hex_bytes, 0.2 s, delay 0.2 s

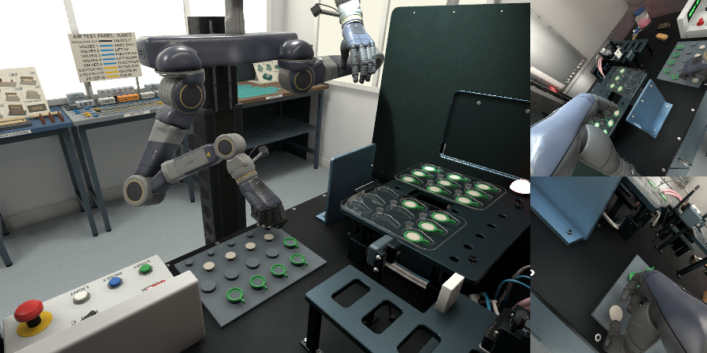R 5 505 723, 0 100 0, 76 0 -65, 19, tips 17 23 106, 17 71 107, 6 43 74, -10 40 66, -21 40 59. L 245 148 966, 0 100 0, -16 0 99, 96, tips 15 12 123, 21 -106 124, 4 -106 125, -13 -107 122, -28 -104 102. Base. Camera 1323, 0 44 90, 100 0 0

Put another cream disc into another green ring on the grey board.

80880083D800800800E0780081F8018077E0800800800800800800800800800800800800800800800800000800800800800800800800800800800800800800800800800800800
